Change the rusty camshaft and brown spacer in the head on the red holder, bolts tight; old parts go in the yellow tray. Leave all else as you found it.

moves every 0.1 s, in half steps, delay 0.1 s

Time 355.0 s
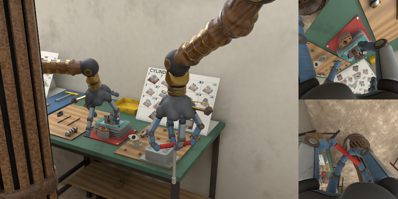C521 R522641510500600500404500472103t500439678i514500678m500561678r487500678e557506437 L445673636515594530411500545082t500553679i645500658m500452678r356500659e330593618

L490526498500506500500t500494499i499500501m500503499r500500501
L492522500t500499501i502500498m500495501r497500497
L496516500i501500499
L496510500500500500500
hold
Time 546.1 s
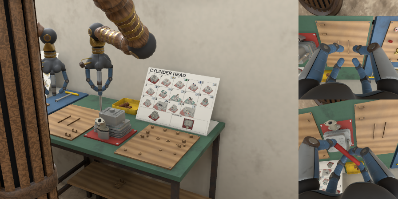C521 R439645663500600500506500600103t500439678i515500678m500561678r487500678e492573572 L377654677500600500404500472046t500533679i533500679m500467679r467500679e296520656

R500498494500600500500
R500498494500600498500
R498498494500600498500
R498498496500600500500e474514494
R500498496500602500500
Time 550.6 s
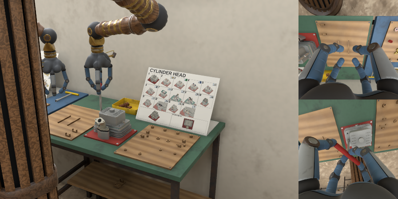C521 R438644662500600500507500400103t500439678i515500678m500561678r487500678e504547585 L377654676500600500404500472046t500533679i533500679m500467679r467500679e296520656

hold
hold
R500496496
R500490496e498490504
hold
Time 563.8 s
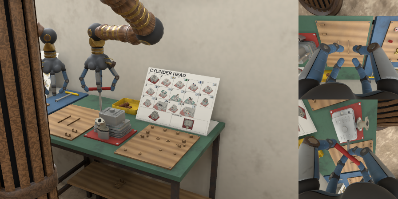C521 R438645663500600500400500500103t500439678i515499678m500561678r487500678e500560579 L377654677500600500404500472046t500533679i533500679m500467679r467500679e296520656

R500498496500598500500
R500498496500600500500
R500498496502602502500
R500498496502600500500e482524490
R500498496500600500500
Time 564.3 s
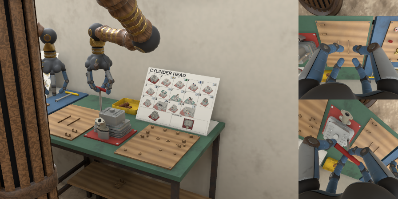C521 R439646663500600500442500581103t500439678i515499678m500561678r487500678e496568575 L377654676500600500404500472046t500533679i533500679m500467679r467500679e296520656

R500498498500600502500
R502498496502600500500e478522488
R502498496502600500500
R500498496500600500500
R500498496500600500500e474518492
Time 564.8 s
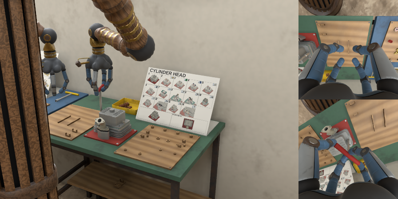C521 R439646663499600500534501594103t500439678i515499678m500561678r487500678e490575571 L377654676500600500404500472046t500533679i533500679m500467679r467500679e296520656

R500498496500600498500
R500498494500594498500
R498498494502558500500
R500498496502520500500i465501474m498459486
hold
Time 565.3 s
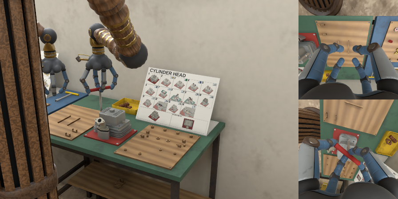C521 R439646662499600500588500547103t500439678i515499678m501561678r488500678e485579568 L377654677500600500404500472046t500533679i533500679m500467679r467500679e296520656

hold
R500496498500488500500
R500494496500478500500
R500488496500486500500
R500482496e506488512
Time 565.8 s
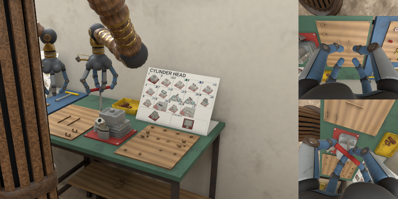C521 R439645662499600500583501555103t500439678i515499678m500561678r487500678e486578568 L377654677500600500404500472046t500533679i533500679m500467679r467500679e296520656

R500476498
R500470498500492500500
R500464498500454500500
R500462498500414500500
R500460500500396500500e530458528
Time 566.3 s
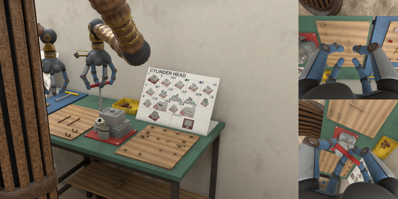C521 R439638663500600500567500574103t500439678i515499678m500561678r487500678e490574571 L377654676500600500404500472046t500533679i533500679m500467679r467500679e296520656

R500456498500394500500e532454530
R500458490500394500500e532458524
R500466480500394500500e532464516
R500472472500394500500e532470510
R499478466498394500500e534470507
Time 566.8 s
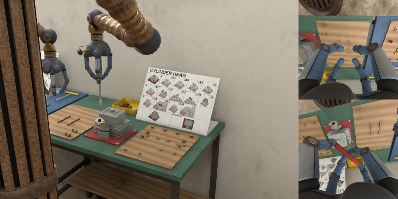C521 R439628660500600501471499596103t500439678i515499678m500561678r487500678e501565575 L377654677500600500404500472046t500533679i533500679m500467679r467500679e296520656

R497484458498392500500e536472503
R497492452498390500500e536476499
R499498450498390500500e536476497
R499500452500392500500e534472499
R497500454500394500500e532470500
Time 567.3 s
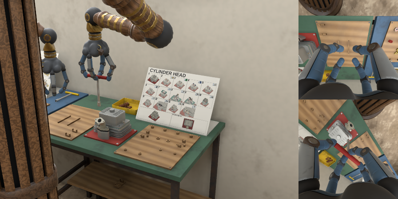C521 R438626649500600501402500522103t500439678i515499678m500561678r487500678e512558573 L377654677500600500404500472046t500533679i533500679m500467679r467500679e296520656

R499502454498394500500e528470504
R499508462498396500500e524470506
R500518476500400500500e516470510
R500524488500404500500e508470514
R500526492498404500500
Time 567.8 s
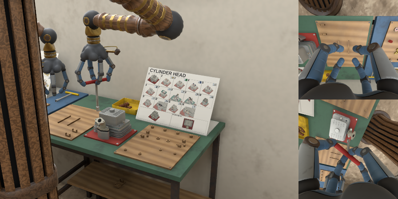C521 R438630640500600501429500430103t500439678i515499678m500561678r487500678e519550574 L377654676500600500404500472046t500533679i533500679m500467679r467500679e296520656

R500526494500402500500
R500528496500404500500
R502528496500404500500e496474518
R502526496502402500500e496472518
R502524496502404502500e496474516
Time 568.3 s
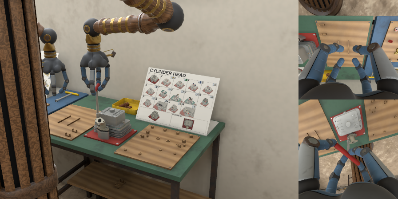C521 R438638639500600500515500401103t500439678i515499678m500561678r487500678e519543578 L377654676500600500404500472046t500533679i533500679m500467679r467500679e296520656

R502522498500416500500
R500520498500454500500
R498516496
R500510496
R502502496500500500500
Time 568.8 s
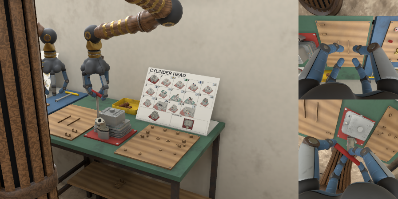C521 R438645639500600500560500420103t500439678i515499678m500561678r487500678e518542580 L377654677500600500404500472046t500533679i533500679m500467679r467500679e296520656

hold
hold
R498500498
R498502500
R500504498
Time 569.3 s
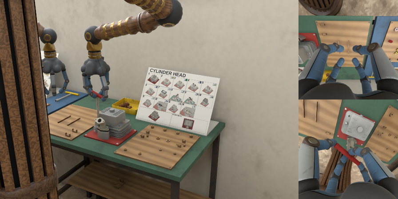C521 R438645640500600500560500420103t500439678i515499678m500561678r487500678e517542580 L377654676500600500404500472046t500533679i533500679m500467679r467500679e296520656

R500506496
R500506496
hold
R500498496502500500500
hold
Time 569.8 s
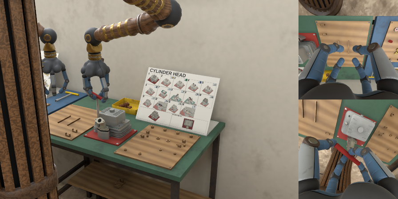C521 R438647640500600500560500420103t500439678i515499678m500561678r487500678e517543580 L377654676500600500404500472046t500533679i533500679m500467679r467500679e296520656

hold
R500498498500540502500
R500498498500582502500
R498498498502598500500e494534484
R498498496502598500500
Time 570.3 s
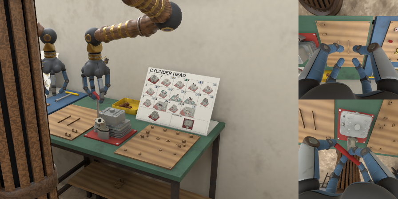C521 R438647640499600500523500403103t500439678i515500678m500561678r487500678e517548577 L377654677500600500404500472046t500533679i533500679m500467679r467500679e296520656

R498498496502598500500i466500474m501459486r534499473
R500498498500600500500
R500498498500602500500e486538482
R498498496500602500500
R498498496500600500500
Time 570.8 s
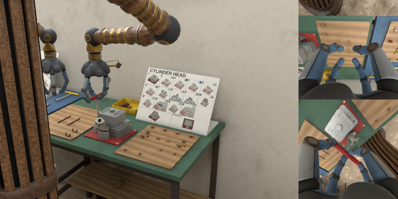C521 R438647640500600500433500426103t500439678i515499678m501561678r487500678e515560570 L377654677500600500404500472046t500533679i533500679m500467679r467500679e296520656

R498498498500600500500
R498498498500602500500e478540480
R498498496500602500500
R498498496500602502500
R500498498500602502500
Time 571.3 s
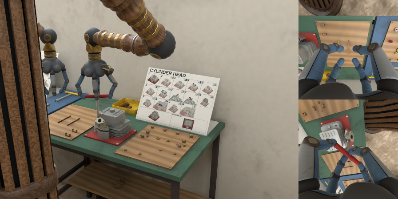C521 R438647640500600500401500515103t500439678i515499678m501561678r487499678e509573563 L377654676500600500404500472046t500533679i533500679m500467679r467500679e296520656

R500498498500600502500e470538478
R498498496500600500500
R498498496502602500500
R498498498502602502500e464536477
R500498498502602502500m499459486r534500474
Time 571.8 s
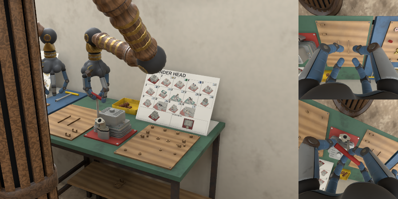C521 R438647640500600500458500591103t500439678i515499678m501561678r487499678e499584555 L377654677500600500404500472046t500533679i533500679m500467679r467500679e296520656

R502498498502600500500
R500498496502600500500e462526481
R500498496502602500500
R500498496502602500500
R500498496502600500500
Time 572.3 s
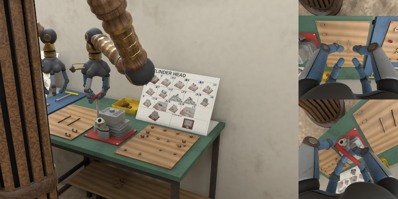C521 R438647640499600500552501585103t500439678i515499678m500561678r487500678e488592549 L377654677500600500404500472046t500533679i533500679m500467679r467500679e296520656

R500498496500600498500e466516491
R500498496500602498500
R498498496500602500500
R498498496502602500500e472510492
R498498496502600500500
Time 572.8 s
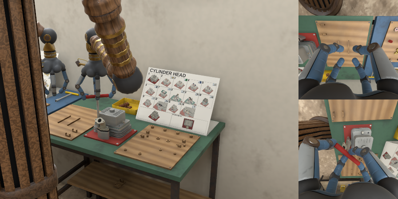C521 R438647640499600500600501503103t500439678i515499678m500561678r487500678e479597545 L377654677500600500404500472046t500533679i533500679m500467679r467500679e296520657

R500498494500598500500
R500498494500558500500
R498496496502510500500
R498490498502492500500
R500486498500490500500
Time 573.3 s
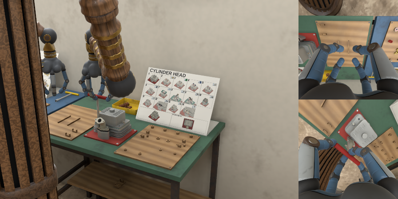C521 R438647640500600501588501452103t500439678i515499678m500561678r487500678e475598544 L377654676500600500404500472046t500533679i533500679m500467679r467500679e296520657

R500486498500462500500
R500492498500424500500e524486516
R500494498500404500500e534484519
R502496498500398500500
R502498498500396500500
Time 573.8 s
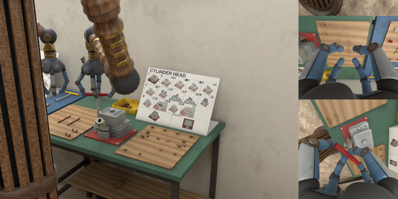C521 R438645640500600500599500511103t500439678i515499678m500561678r487500678e481596546 L377654676500600500404500472046t500533679i533500679m500467679r467500679e296521657

R500496498500396500500e536478521
R500496498500396500500
R500498498500396500500
R500498498500396502500e540470527
R500496498500396502500
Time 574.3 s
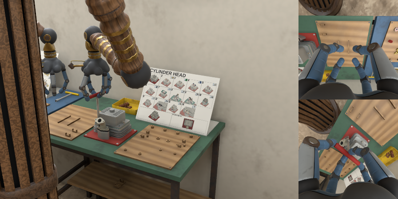C521 R438645640500600501544499590103t500439678i515499678m500561678r487500678e492590551 L377654676500600500404500472046t500533679i533500679m500467679r467500679e296520656

R500496498500396500500
R498498496500396500500e539462533
R498496496500396500500
R500496496500396500500
R500496496500396500500e533454536
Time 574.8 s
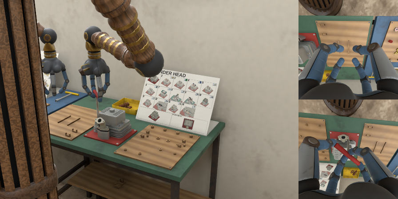C521 R438645640500600501447499585103t500439678i515499678m500561678r487500678e503580558 L377654677500600500404500472046t500533679i533500679m500467679r467500679e296520656

R500496498500396500500
R500496498500396500500
R500498496498396500500
R500496496498396500500e523450536
R500496496500396500500
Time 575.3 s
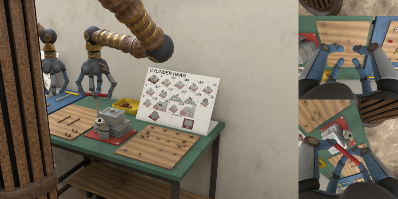C521 R438645640500600500400500500103t500439678i515499678m500561678r487500678e511568566 L377654676500600500404500472046t500533679i533500679m500467679r467500679e296520656

R500496496500398500500
R500496496500400500500e514452530
R500496496500400500500
R500496496500400500500
R500496496500402502500
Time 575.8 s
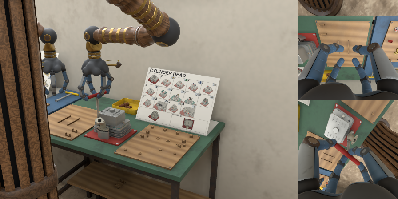C521 R438645640500600500445500416103t500439678i515499678m500561678r487500678e516555573 L377654676500600500404500472046t500533679i533500679m500467679r467500679e296520656

R500496496500402502500e506456526
R502498496500420500500
R502500498502460500500
R500504498
R500508496
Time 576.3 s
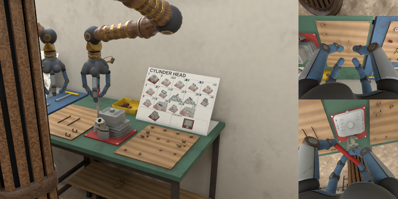C521 R438645640500600501508501400103t500439678i515499678m500561678r487500678e518549576 L377654677500600500404500472046t500533679i533500679m500467679r467500679e296520656

R500508496
hold
hold
R500496496
R500490496
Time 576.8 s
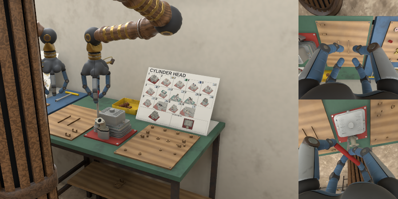C521 R438646640500600501507501400103t500439678i515499678m500561678r487500678e517549576 L377654676500600500404500472046t500533679i533500679m500467679r467500679e296520656

hold
hold
R500498494
hold
hold
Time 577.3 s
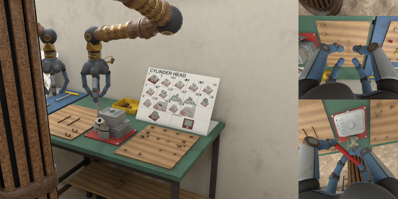C521 R438645639500600501507501400103t500439678i515499678m500561678r487500678e518549576 L377654676500600500404500472046t500533679i533500679m500467679r467500679e296520656

hold
R502498496
R502500496
R502504496
R500508496
hold
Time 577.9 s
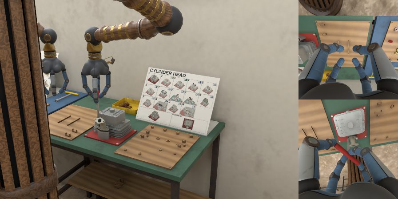C521 R438646639499600501507501400103t500439678i515499678m500561678r487500678e518549576 L377654677500600500404500472046t500533679i533500679m500467679r467500679e296520656

hold
hold
R500498498498542500500
R498498498498586500500
R498498498500600498500e484536484
